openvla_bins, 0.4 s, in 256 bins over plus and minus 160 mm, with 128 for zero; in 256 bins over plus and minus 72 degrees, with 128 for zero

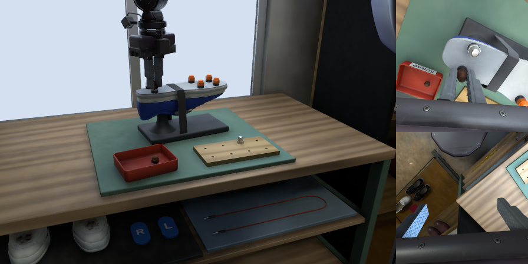R 444 -250 672, -1 92 39, -96 -11 25, 110. L -111 -125 907, -1 92 38, 69 -27 67, 15. Base. Camera 406, 1 -92 -39

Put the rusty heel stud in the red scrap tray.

128 128 128 128 128 128 255 127 128 127 129 44 93 0 128 128 128
